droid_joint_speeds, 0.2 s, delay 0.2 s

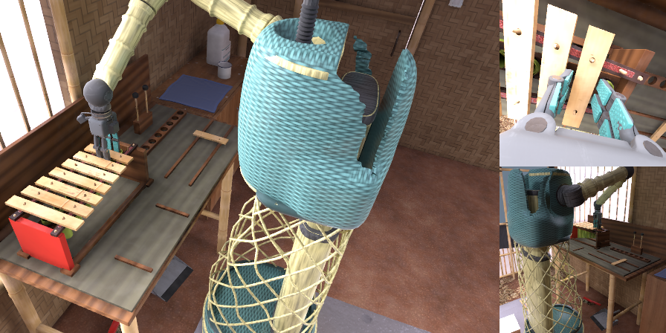R joints 112 10 51 105 105 52 86, 646 94 213, 0 -1 -100, -5 -100 1, 45. Torso joints 829. Base. Camera -58 1007 1084, 16 -75 -64, -95 -28 10

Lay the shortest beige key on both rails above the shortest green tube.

[0.02, 0.01, 0.02, 0.01, 0.02, 0.02, 0.00, 0.55, 0.000, 0.000, 0.000, 0.00]
